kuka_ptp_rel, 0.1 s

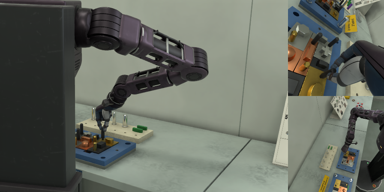R joints 58 56 -101 123 27 -38 39, 371 -89 902, 3 1 -100, 61 79 2, 1, tips 13 29 105, 14 49 105, 6 38 52, -9 36 47, -18 35 43. Torso joints 779. Base. Camera -949 -392 1371, 96 11 -25, 13 -99 3

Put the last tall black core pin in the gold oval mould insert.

PTP_REL {A1 -0.25, A2 -0.26, A3 0.05, A4 -0.38, A5 -0.20, A6 0.12, A7 0.05}
GRIP(0.0)
